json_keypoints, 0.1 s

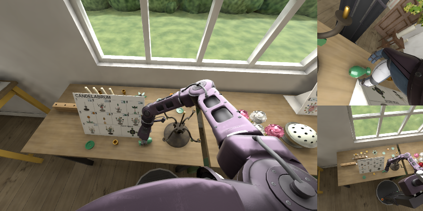R 364 8 100, 16 0 -99, -85 50 -14, 58, tips 12 4 105, 20 75 106, 5 75 105, -8 33 56, -18 33 50. Base. Camera 122 -15 762, 56 -11 -82, -19 -98 0
{"arm": {"points": [344.7, 8.1, 217.9, 397.6, -11.4, 105.0, 330.6, 27.8, 94.0], "thumb": [12.5, 3.9, 104.9], "index": [19.7, 74.7, 105.6], "middle": [5.1, 75.1, 105.3], "ring": [-8.1, 33.5, 55.8], "little": [-17.8, 32.8, 50.4]}, "base": [0.0, 0.0, 0.000]}

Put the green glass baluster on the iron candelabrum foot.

{"arm": {"points": [342.1, -10.5, 209.3, 401.2, -3.9, 97.9, 326.3, 17.2, 87.1], "thumb": [12.6, 3.6, 104.8], "index": [19.6, 74.4, 105.5], "middle": [5.1, 75.3, 105.3], "ring": [-8.1, 33.5, 55.9], "little": [-17.7, 32.8, 50.5]}, "base": [-0.1, -0.2, 0.000]}
